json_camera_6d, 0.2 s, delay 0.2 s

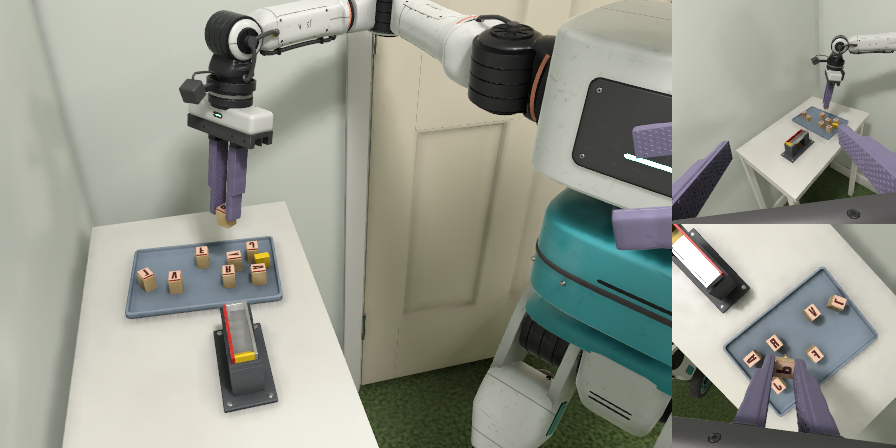R -172 -24 907, -12 90 42, -80 -34 49, 23. L 214 -31 406, -82 6 56, 47 -49 74, 128. Base. Camera 614, 0 -83 -55
{"right": {"position": [-0.172, -0.024, 0.907], "rotation": [-0.584, 0.273, -0.764, -0.802, -0.336, 0.493], "gripper": 0.023}, "left": {"position": [0.214, -0.031, 0.406], "rotation": [-0.322, -0.869, -0.376, 0.466, -0.491, 0.736], "gripper": 0.128}, "base": [0.000, 0.000, 0.000]}

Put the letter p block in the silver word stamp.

{"right": {"position": [-0.160, 0.006, 0.859], "rotation": [-0.321, 0.349, -0.880, -0.944, -0.185, 0.272], "gripper": 0.000}, "left": {"position": [0.214, -0.031, 0.406], "rotation": [-0.323, -0.869, -0.376, 0.466, -0.491, 0.736], "gripper": 0.128}, "base": [0.000, 0.000, 0.000]}
